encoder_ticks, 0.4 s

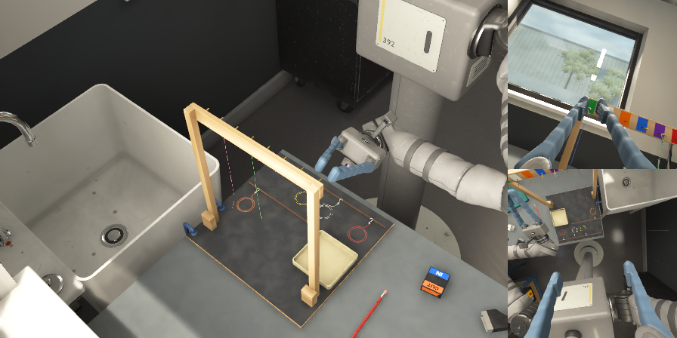R joints 151 31 -95 94 -92 144 -166, 316 -125 1396, 0 0 -100, 0 -100 0, 124. L joints 77 37 -101 129 88 130 -123, 567 132 1196, 89 10 45, 2 -98 19, 15. Camera 1148 590 2097, -41 -49 -77, -69 72 -8
3761,2406,972,3116,1006,3690,163,124,2930,2466,895,3515,3045,3529,651,15

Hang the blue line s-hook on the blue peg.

3761,2406,971,3116,1005,3691,162,124,2953,2462,880,3467,3092,3495,714,15
